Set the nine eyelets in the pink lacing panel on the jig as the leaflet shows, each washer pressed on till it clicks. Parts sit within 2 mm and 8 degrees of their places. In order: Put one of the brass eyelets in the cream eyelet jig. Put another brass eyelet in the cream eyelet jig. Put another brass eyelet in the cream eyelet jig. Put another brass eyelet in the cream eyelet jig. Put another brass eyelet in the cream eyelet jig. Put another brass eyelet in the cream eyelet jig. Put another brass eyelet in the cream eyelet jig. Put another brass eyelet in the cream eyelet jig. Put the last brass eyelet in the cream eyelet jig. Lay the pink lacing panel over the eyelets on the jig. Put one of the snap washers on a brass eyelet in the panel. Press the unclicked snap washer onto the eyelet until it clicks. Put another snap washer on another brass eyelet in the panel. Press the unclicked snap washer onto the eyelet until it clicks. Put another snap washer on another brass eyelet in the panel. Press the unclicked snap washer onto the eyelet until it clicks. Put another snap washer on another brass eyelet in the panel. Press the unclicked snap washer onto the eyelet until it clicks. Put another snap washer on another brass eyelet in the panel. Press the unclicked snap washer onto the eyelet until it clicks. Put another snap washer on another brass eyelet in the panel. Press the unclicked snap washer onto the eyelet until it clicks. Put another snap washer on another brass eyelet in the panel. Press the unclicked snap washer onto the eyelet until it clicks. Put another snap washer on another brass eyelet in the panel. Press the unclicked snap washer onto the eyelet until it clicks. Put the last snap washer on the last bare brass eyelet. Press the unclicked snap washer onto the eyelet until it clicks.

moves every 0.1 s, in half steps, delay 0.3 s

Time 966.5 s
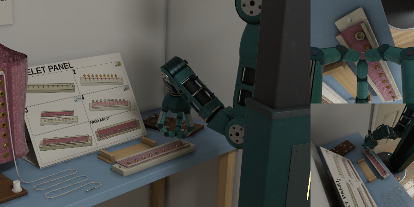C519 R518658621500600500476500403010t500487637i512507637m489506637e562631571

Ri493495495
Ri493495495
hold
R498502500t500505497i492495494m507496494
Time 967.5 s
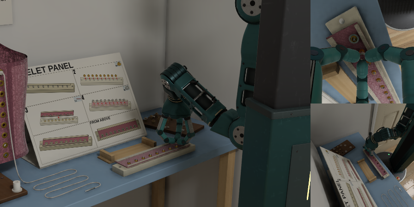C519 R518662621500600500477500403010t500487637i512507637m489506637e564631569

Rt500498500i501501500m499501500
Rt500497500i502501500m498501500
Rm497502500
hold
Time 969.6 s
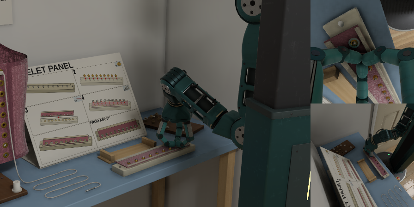C519 R518665621500600501477500403003t500490634i507504631m491505634e565631569

Rt500503500i499499502m505497498
Rt500505498i495497500m508495495
R500520500
R500508500m508496497
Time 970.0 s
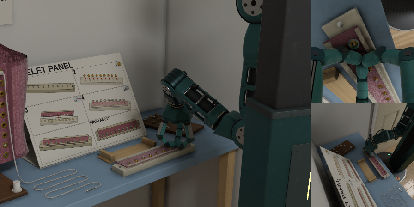C519 R518665621499600501477501403002t500490633i507504630m491505633e565631569

R500496500t500504499i497498501m507496497
R500486500i497498501
R500476502500500500500t500501500i499499501m503498498
R500462510500504500500t500498501i502501501m498501501
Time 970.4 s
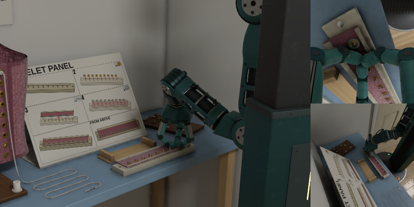C519 R518665621500600500477500403001t500491634i507504631m492505634e564631569

R498456529500508500500t500493502i507504502m493504502
R494460563500514500500t500491502i508505503m492505502
R490472592500516500500m493504502
R490484609500518500500
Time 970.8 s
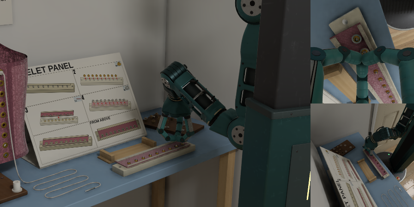C519 R518658624500600500474500403004t500489635i509505633m491505635e560631572

R490494611500518500500i502501501
R491498613502518500500
R491500613502518500500
R491500613502518500500
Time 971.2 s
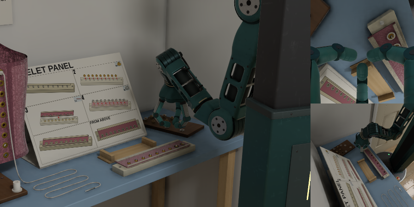C519 R516654644500600499462499407019t500482636i515509636m485509636e549628586

R489500613502518500500
R489500613502518500500
R491502613502518502500
R490506609502518502500
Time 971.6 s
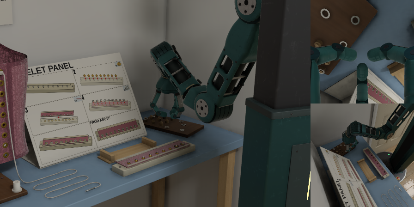C519 R514654668500600499451499413019t500482636i516509636m485509636e540620603

R490512601502516500500
R491522578502514500500
R493530551502510502500
R495528524
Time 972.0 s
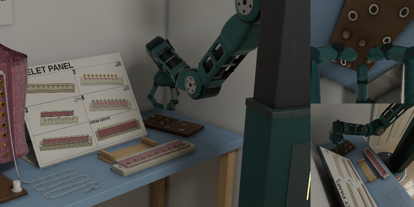C519 R512655690500600499440499420019t500482636i516509636m485509636e534607620

R497520507
R500510498502502500500
R500504498
hold
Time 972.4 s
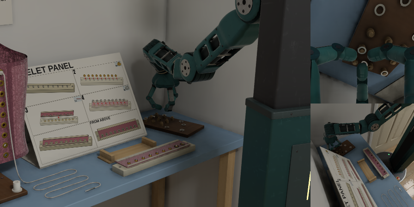C519 R511660697500600499437499422019t500482636i516509636m485509636e532601626

hold
R500510500
R498520500
R498522500
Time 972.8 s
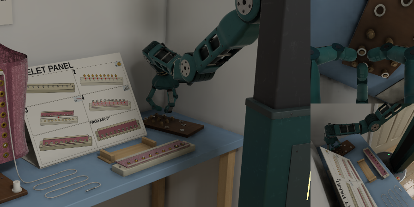C519 R511661697500600500436500423019t500482636i516509636m485509636e532601626

R498516500
R500510500
hold
hold
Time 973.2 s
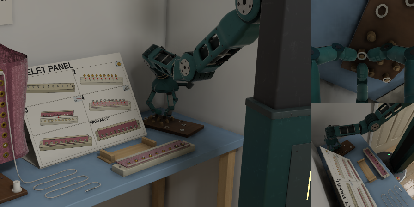C519 R511665697500600500436500423019t500482636i516509636m485509636e532600626

Rt500503500i498499500m502499500
Rt500505500i496498500m504498500
Rt500505500
Rt500505500i496498500m504497500
Rt500504500i496498500m504497500
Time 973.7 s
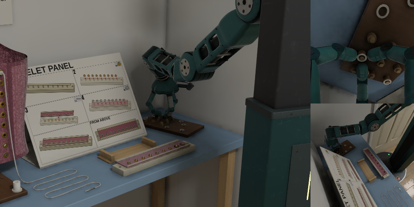C519 R511665697500600500436500423017t500483636i515509636m485509636e532600626

Rt500499500i500500501m501500500
Rt500502498i497498498m503498497
Rt500504496i494497495m506496494
R500498500t500506495i492495493m508495493
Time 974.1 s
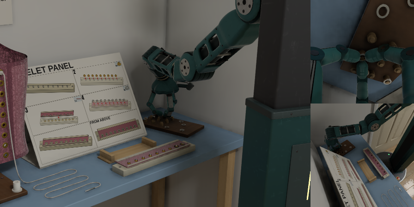C519 R511665697500600500436500423010t500487637i512507637m488507638e532600626

R500482500500498500500t500506496
R501464494500496500500
R501452467500492500500m508495494
R501452434500486500500
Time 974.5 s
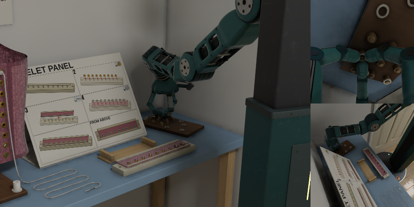C519 R511665697500600500436500423010t500487636i512507637m488507637e532601626

R503464405500484500500
R503482388500482500500
R502496383498482498500
R502500383498482498500
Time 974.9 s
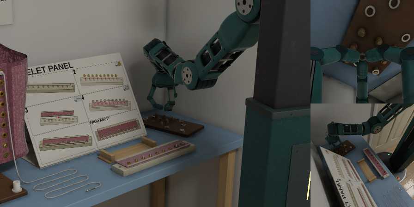C519 R511655688500600500442500418010t500487637i512507637m489507637e535611616

R502500383498482498500
R502502383498482500500
R502502383498482500500
R504502382498484498500
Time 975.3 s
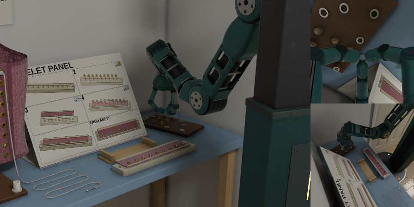C519 R512654665500600501453501412010t500487637i512507637m489507637e541623598

R504502382498484498500
R502504383498482500500
R502508391498482500500
R503514405498486500500
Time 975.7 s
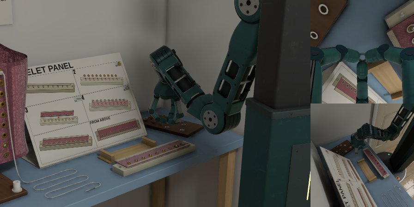C519 R513654641500600501464501407010t500487637i512507637m489507637e550629582

R501520432498490498500
R501524461498492498500
R498522484
R499514496
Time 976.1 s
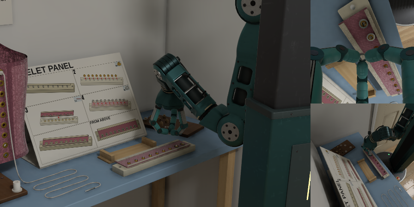C519 R513656619500600501474501403010t500487637i512507637m489507637e559631572

R500506500
hold
hold
hold
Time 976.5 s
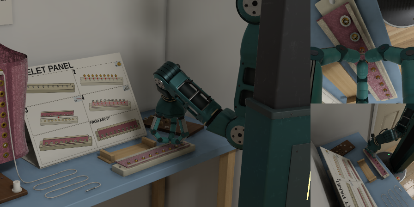C519 R513659616500600500477500403010t500487637i512507637m489507637e561631571

R500512500t500507495i490494491m510494492
R500522500t500512492i484490486m516491487
R500524500t500515489i480488481m519489482
R500518500t500511491i484491486m515491487
Rt500504497i494496496m506497496
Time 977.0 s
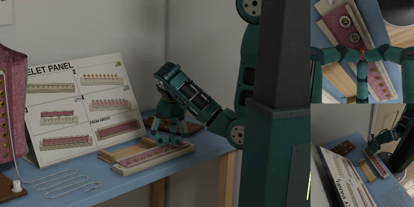C519 R513661616500600500477500403010t500487636i512507637m489507637e562631570

Rt500499500i501500500m499500500
Rt500492503i507504504m493504504
R500500500
hold
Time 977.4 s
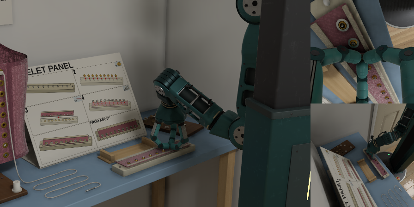C519 R513664616500600500477500403000t500491633i507504633m493504633e563631570

hold
R500496500
R500492500t500503500i498499500m503498500
Rt500502499i498499498m503498498
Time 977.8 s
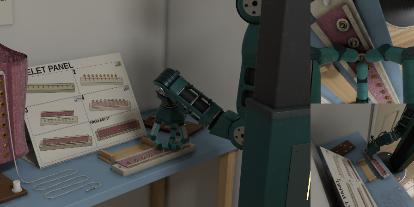C519 R513664616500600500477500403014t500484636i513508636m487508637e563631570

Rt500507496i491495494m509495493
Rt500501500i499500500m501500499
Rt500504498i495497497m506497497
Rt500499503i502501504m497501504
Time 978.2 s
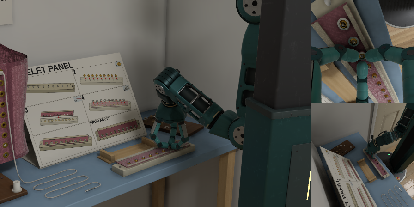C519 R513663616500600500477500403010t500486636i512507635m489506636e563631570

Rt500501500i498499500m502499500
R500502500t500505498i493496496m507496496
R500508500t500499501i501501501m498501501
R500520500t500498502
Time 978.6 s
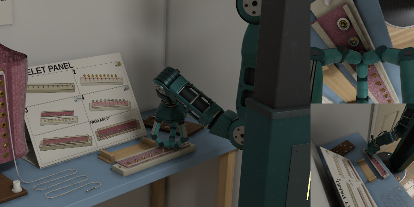C519 R513663616500600500477500403004t500489635i509505635m492505635e563631570

R500530500
R500526500m497502502
Rt500498503i502501504m497502504
Rt500499502i501501503m499501503
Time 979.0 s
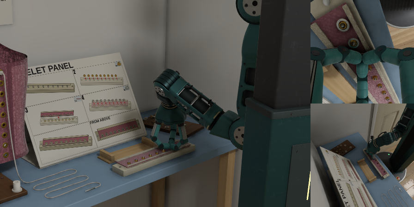C519 R513665616500600500477500403003t500490634i508505633m492504633e563631569

Rt500501500i498499500m502499500
R500520498t500504499i495497498m505497498
R500510498
R500498498t500503500i496498499m504498499
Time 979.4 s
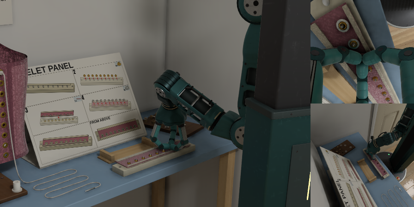C519 R513665616499600501477501403002t500490633i508505632m492504632e563631569

R500488498
R500476500500500500500i497498498m503498498
R498462511t500499500i501500500m499500500
R494454528500502500500t500495501i505503502m495503502
R485460561500504500500t500491502i508504502m492505503
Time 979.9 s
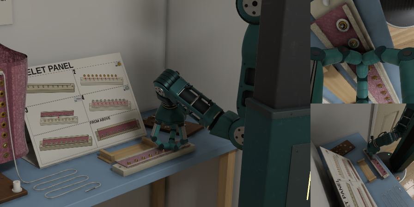C519 R513664616500600500477500403000t500491634i507504633m493504633e562631570

R478470591500504500500i507504503
R480484609500504500500m495503502
R485494614500504500500
R494500616500504500500
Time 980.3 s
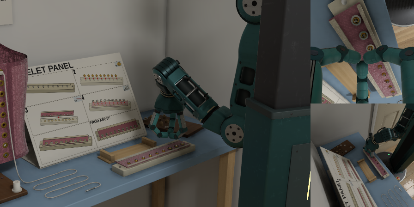C519 R511655625500600500475500403012t500485636i512507635m488507635e553630577

R500500615502504500500
R504500616502504500500
R504500616502504500500
R495500614502504502500
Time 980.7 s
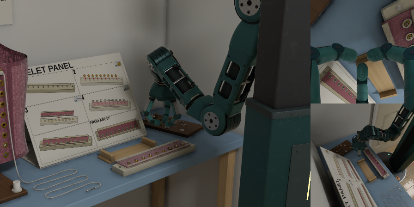C519 R508654648500600499473499404019t500482636i515509637m485509636e544625591

R480502611502504502500
R454504597502504502500
R434510579502504500500
R433522550
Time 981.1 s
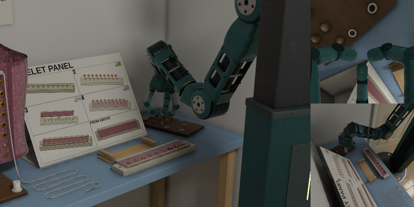C519 R508654672500600499470499405019t500482636i515509637m485509636e538617607

R447530527504502501500
R471528509
R488520501502502502500
R498512498
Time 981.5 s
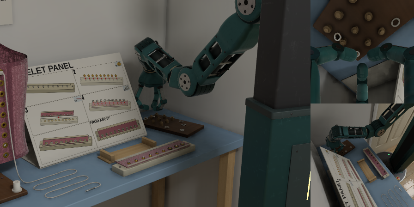C519 R497657686501600498468499405019t500482636i515509637m485509636e529606617

hold
hold
hold
R500510498500498500500
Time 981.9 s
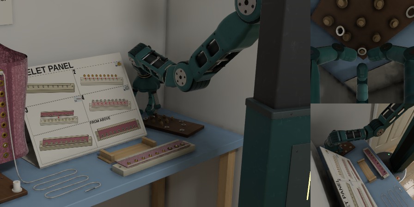C519 R494661687500600500467500406019t500482636i515509637m485509636e528606617

R498520498
R498522498
R498516500
R500510500
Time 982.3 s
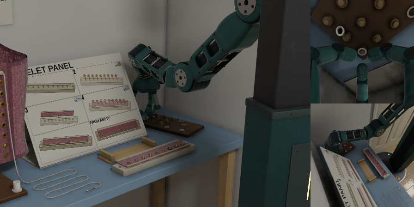C519 R494662687500600500467500405019t500482636i515509637m485509636e528606617

hold
hold
Rt500503500i497499500m502499500
Rt500505500i496497500m504498500
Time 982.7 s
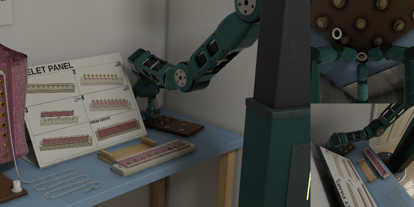C519 R494665687500600500467500405019t500482636i515509637m485509636e528606617

Rt500505500
Rt500504500i495497500m504498500
Rt500504500i495497500m504498500
Rt500499500i500500499m504498500
Rt500501498i497498497m502499498
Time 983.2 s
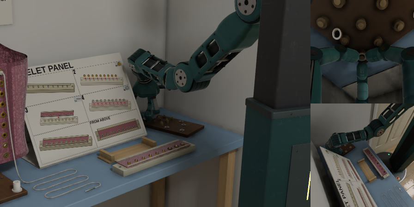C519 R494665687500600500467500405011t500486636i512507637m488507636e528606617

Rt500504497i494497495m505497496
R500498500t500505497i493496495m505497495
R502482500500496500500
R507464496500492500500
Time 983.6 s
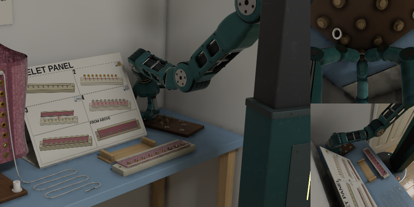C519 R494665687500600500467500405010t500486637i512507637m489506637e528606617

R533452482500482500500
R557450460500470500500
R569466433500464500500
R562482410500462500500t500506496i492495494m507496495
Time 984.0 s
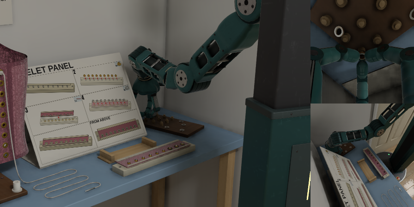C519 R495660686500600500471500404010t500486637i512507637m489506636e530609615

R540496395498462498500m507496494
R517500385498460498500
R500502383498460498500
R491502381498460498500i491494494
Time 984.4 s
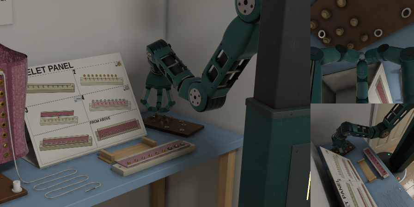C519 R507654672499600501496501400010t500486637i512507637m489506636e542622600

R487502382498462498500
R489502379498462500500
R495502380498462500500
R500502381498460500500
